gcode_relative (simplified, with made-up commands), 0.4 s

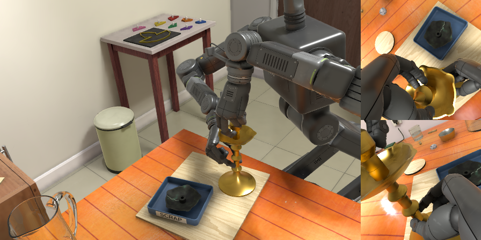R 357 247 92, -42 78 -46, 88 47 1, 4, tips 16 34 124, 16 60 125, 7 45 63, -10 43 56, -22 42 51. L 355 254 232, -34 -22 -91, -77 -50 41, 37, tips 15 -21 124, 24 -73 125, 6 -73 126, -10 -43 56, -22 -42 51. Base. Camera 635 1002 758, -14 -83 -53, -97 23 -10

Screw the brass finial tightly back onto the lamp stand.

T1 G91 G1 X0.0 Y0.0 Z0.0 A0.0 B0.0 C0.0 S0.0
T2 G91 G1 X-2.0 Y0.6 Z0.6 A-0.2 B0.1 C50.1 S37.5
T2 M100 (ring) 0.2 3.7 6.5
T2 M100 (little) 0.5 2.6 5.5
